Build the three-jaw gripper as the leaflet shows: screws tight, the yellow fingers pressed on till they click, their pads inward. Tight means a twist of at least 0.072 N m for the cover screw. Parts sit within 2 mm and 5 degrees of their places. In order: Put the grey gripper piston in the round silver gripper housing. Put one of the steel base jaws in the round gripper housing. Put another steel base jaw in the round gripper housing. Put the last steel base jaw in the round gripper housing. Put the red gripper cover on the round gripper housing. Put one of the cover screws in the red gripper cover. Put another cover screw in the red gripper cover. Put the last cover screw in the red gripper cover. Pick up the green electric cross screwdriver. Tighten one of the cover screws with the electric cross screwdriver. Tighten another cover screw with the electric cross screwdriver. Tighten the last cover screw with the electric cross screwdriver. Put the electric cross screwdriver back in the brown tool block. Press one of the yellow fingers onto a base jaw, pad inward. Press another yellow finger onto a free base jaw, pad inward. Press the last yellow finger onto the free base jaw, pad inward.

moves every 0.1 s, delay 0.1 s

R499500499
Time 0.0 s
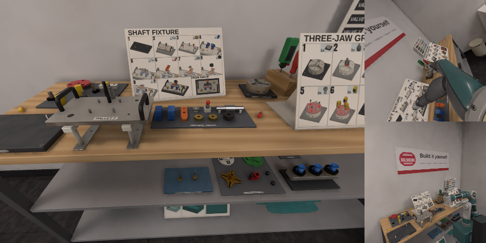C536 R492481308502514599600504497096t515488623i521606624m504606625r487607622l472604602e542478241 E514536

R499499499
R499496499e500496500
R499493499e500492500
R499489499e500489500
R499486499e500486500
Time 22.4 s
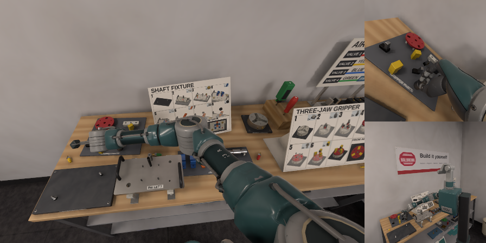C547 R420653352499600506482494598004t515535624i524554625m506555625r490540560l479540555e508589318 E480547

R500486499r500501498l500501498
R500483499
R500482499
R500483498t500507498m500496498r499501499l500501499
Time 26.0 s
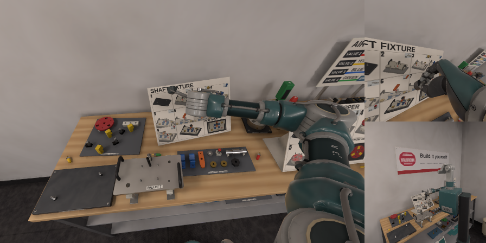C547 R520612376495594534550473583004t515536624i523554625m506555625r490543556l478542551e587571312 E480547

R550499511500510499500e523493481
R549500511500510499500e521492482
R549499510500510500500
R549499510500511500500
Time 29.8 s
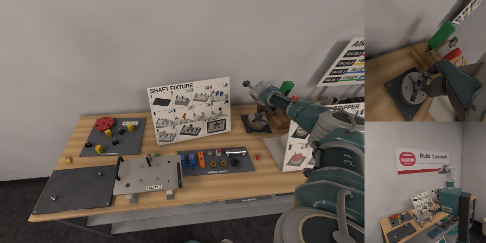C547 R608644397505600502590494543003t515536624i523555626m506555625r490543556l478542551e594573304 E480547

R499501498
R499501498
R499501498
R499501499
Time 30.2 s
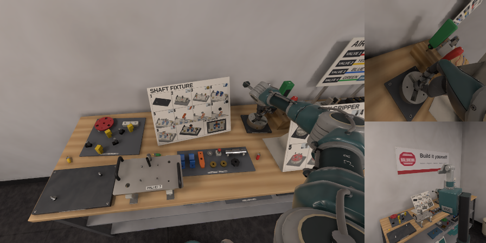C547 R608645397504600502590495543003t515536624i523555626m506555625r490543556l478542551e594573305 E480547

R499501499
hold
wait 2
R499500498
R499501498
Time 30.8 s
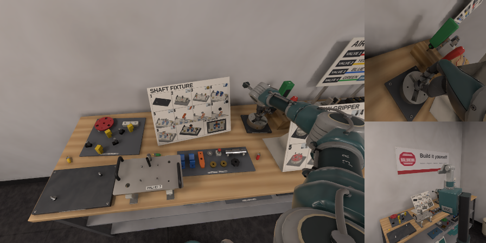C547 R608646398504600502590495543003t515536624i523555626m506555625r490543556l478542551e594574305 E480547

R499502498
R499502498
R499504498
R500505498
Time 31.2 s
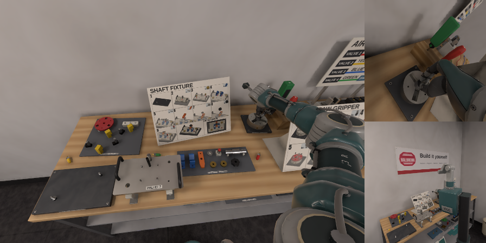C547 R608647397504600502590495543003t515536624i523555626m506555625r490543556l478542551e594574305 E480547

R500505499
R499505499
R499506498
R499505498
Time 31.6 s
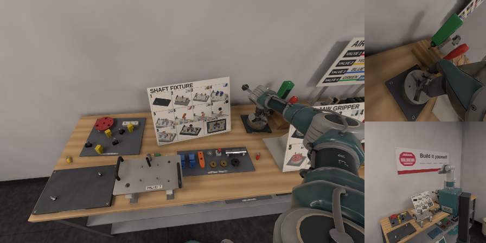C547 R608650398504600502590495543003t515536624i523555626m506555625r490543556l478542551e593576305 E480547

R499502498
hold
hold
Rt499508497m500495497
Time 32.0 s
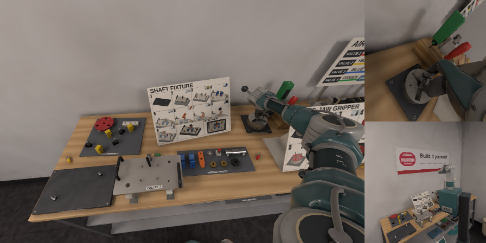C547 R608651397504600502590495543003t515536624i523555626m506555625r490543556l478542551e592576306 E480547

hold
hold
R499501498
hold
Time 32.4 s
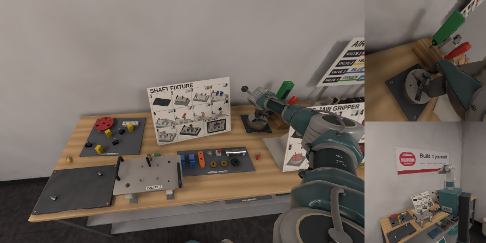C547 R608651397504600502590495543004t515536624i523554625m507555625r490543556l478542551e592576306 E480547

R499501499
Rt500507498i500498499m499497499
Rt500502500i500499500m500499500
Rt500499500i500501500m500501500
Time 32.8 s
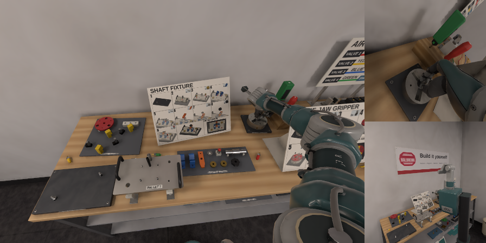C547 R608652398504600502590495543004t515536624i523554625m506555625r490543556l478542551e592577306 E480547

Rt500499500i500502500m501502500
Rt500498500i500502500m500502500
Rt500498500i500503500m500503500
Rt500494500i500507500m500508500r500499501l500499501
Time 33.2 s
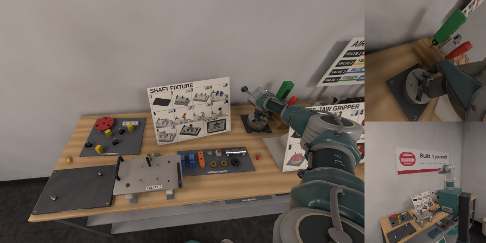C547 R608652398504600502590495543008t514533624i523556625m507557625r490543556l478542551e592577306 E480547

Rt501493500i500510500m500510500r500499502l500499504
Rt501495500r500498506l500499503
R500499498t501498500m500503500r500499504l501499506
R500498498r500497504l501499504
